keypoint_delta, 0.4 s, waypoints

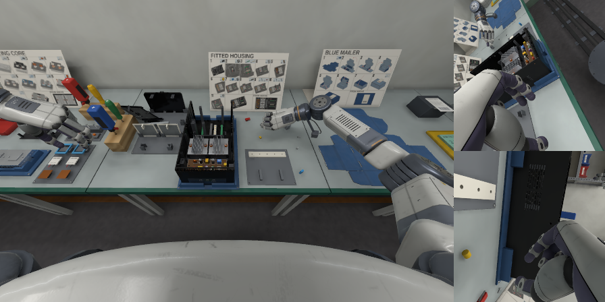R 179 505 520, -45 62 64, -82 0 -57, 12, tips 15 27 125, 15 66 125, 6 44 75, -10 40 66, -22 39 59. L -429 336 267, 0 100 1, -100 0 -9, 54, tips 15 -12 124, 24 -81 126, 6 -82 126, -10 -40 66, -21 -39 59. Base. Head 0 54. Camera 614, 0 81 58, 100 0 0

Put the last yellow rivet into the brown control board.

R494606496513497508510497512t500500500i499501500m500500500r500500500l500500500 L500500500504500501495500500t500500500i500499500m500500500r500500500l500500500 B500500500 E500500
